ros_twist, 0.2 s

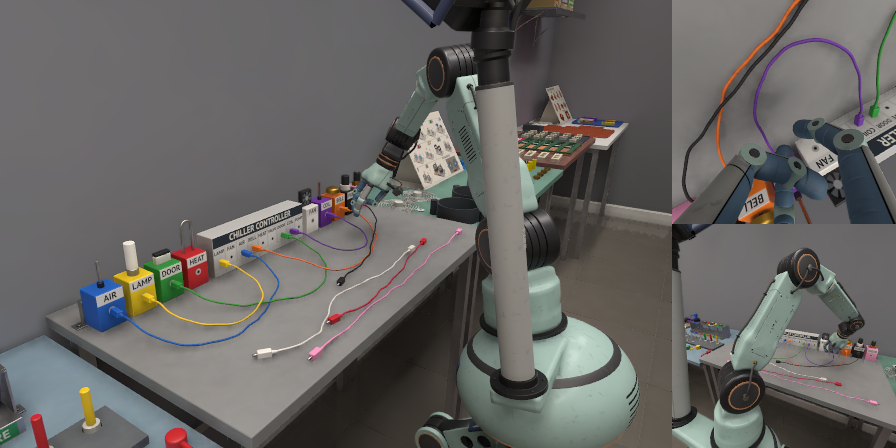R 460 -227 899, 35 29 -89, 68 58 45, 28, tips 0 28 102, 16 10 147, -17 10 147. Base. Camera -253 933 1354, 53 -77 -34, -82 -57 1

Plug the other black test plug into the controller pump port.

twist: {linear: {x: -0.080, y: 0.185, z: -0.005}, angular: {x: -0.01, y: 0.01, z: 0.71}}
gripper: {position: 0.028}
thumb: {thumb_x: 0.000, thumb_y: 0.000, thumb_z: 0.000}
index: {index_x: 0.000, index_y: 0.000, index_z: 0.000}
middle: {middle_x: 0.000, middle_y: 0.000, middle_z: 0.000}
cmd_vel: {linear: {x: 0.000, y: 0.000}, angular: {z: 0.00}}
